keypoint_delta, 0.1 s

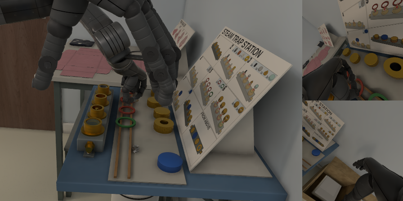R -38 103 261, 0 100 0, 99 0 12, 96, tips 15 -12 123, 21 106 124, 4 106 125, -13 107 122, -28 104 102. L -14 346 747, 0 100 0, -49 0 -87, 9, tips 17 -29 106, 18 -64 108, 6 -44 67, -10 -41 60, -21 -40 54. Base. Camera 386, 5 41 91, 99 -11 0

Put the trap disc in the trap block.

R500500500 L467482492495501510504501491t500500499i500503499m500500501r500500500l500500500 B500500500
